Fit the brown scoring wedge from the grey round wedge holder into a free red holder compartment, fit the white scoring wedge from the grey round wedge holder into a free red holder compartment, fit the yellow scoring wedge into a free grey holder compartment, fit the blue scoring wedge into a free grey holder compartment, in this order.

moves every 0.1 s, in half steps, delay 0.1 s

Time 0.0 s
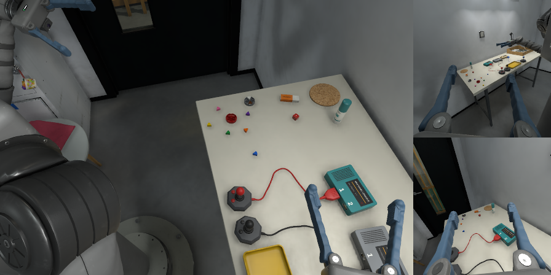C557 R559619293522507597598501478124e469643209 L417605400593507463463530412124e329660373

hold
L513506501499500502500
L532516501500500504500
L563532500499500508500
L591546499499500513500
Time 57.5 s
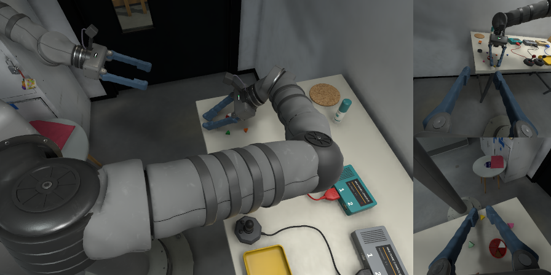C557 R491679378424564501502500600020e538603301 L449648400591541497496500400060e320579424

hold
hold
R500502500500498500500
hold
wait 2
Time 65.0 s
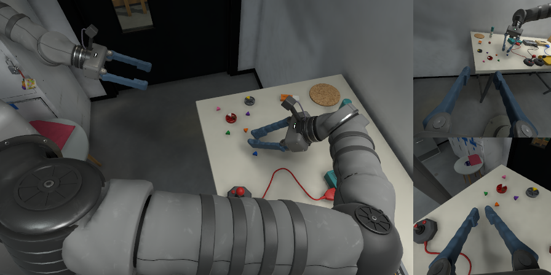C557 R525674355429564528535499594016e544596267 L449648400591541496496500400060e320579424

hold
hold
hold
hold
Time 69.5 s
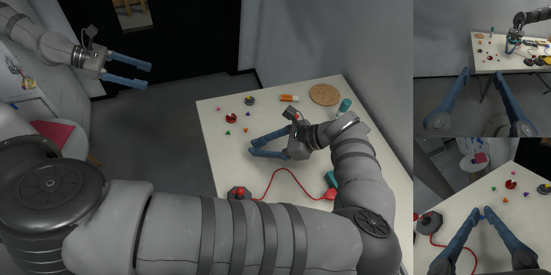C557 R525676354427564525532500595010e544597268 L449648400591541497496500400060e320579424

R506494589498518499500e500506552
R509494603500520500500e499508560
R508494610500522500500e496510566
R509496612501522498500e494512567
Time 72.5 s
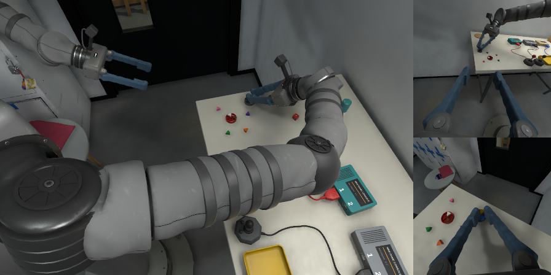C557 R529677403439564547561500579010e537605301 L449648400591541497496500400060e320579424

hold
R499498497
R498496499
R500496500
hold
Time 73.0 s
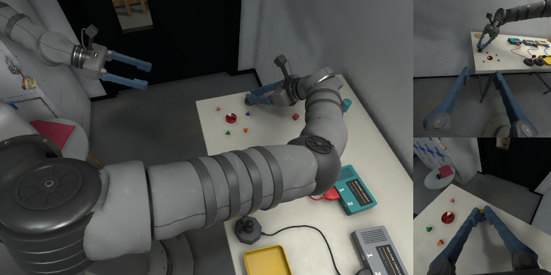C557 R528677403439564547561500579010e538605301 L449648400591541496496500400060e320579424

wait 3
R500502500
R500504500
hold
R500504500
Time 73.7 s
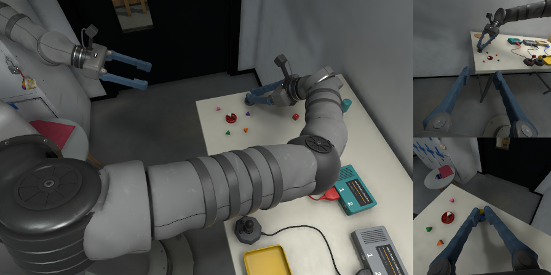C557 R529677403439564547561500579010e537605301 L449648400591541496496500400060e320579424

hold
hold
hold
R500500500502500501505
hold
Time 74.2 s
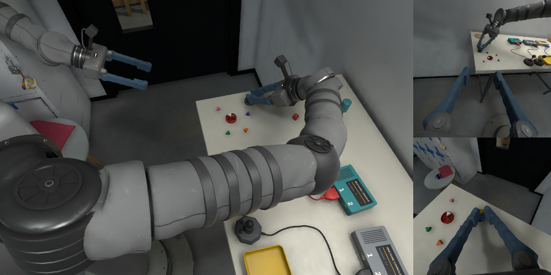C557 R528678403439564547561500579010e537605301 L449648400591541496496500400060e320579424

hold
hold
hold
hold
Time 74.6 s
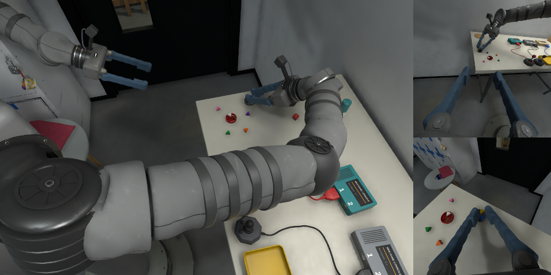C557 R529678403439564547561500579015e537606301 L449648400591541496496500400060e320579424

hold
R500496500
R500488500
R498468495
R495454491
R495460491502500501500
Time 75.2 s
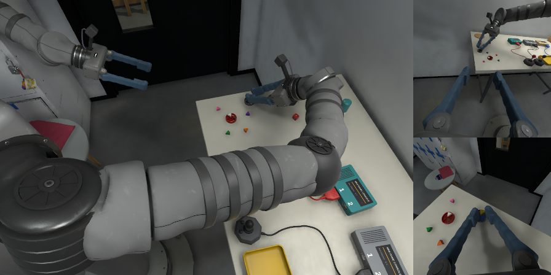C557 R528675403439564547562500579015e539604299 L449648400591541496496500400060e320579424

hold
R499490497
hold
hold
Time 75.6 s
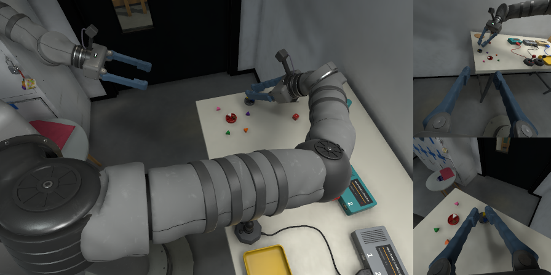C557 R528671402439563548562499579015e539602297 L449648400591541496496500400060e320579424

hold
R494466493499502502540
R491434485500504504540
R490420483502504505540e520458452
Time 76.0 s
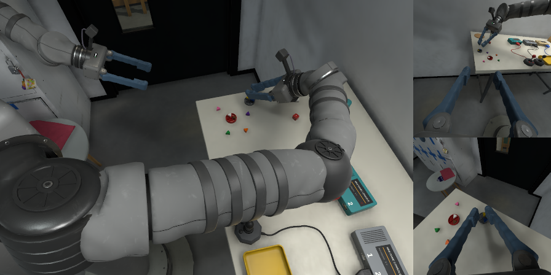C557 R527668402439563548562500579015e541600294 L449648400591541496496500400060e320579424

R490432483503504503540
R492458488501502503540
R496478494501500503526
hold
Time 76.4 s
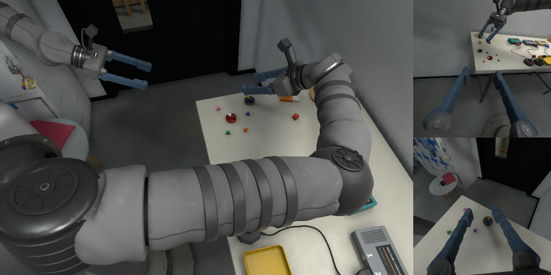C557 R526658399439561550564500577055e543596289 L449648400591541496496500400060e320579424

R500498500
R500500500500500500500
hold
hold
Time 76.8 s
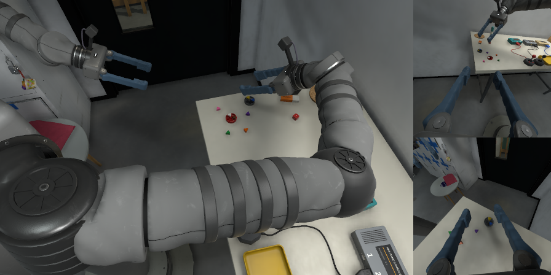C557 R526658399438561550563500577060e543596289 L449648400591541497496500400060e320579424

hold
hold
hold
hold
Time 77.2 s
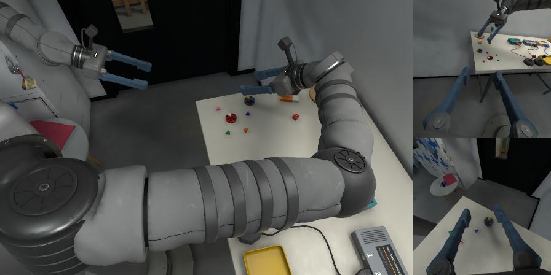C557 R526658399439561550563500577060e543596289 L449648400591541496496500400060e320579424

hold
hold
hold
hold
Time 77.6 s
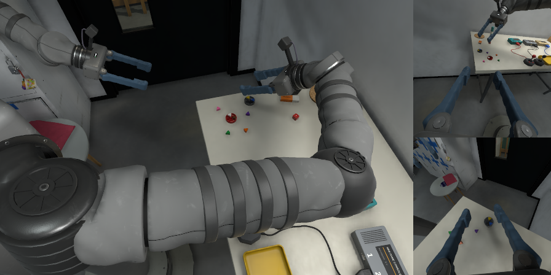C557 R526658399439561550563500577060e543596289 L449648400591541496496500400060e320579424

done
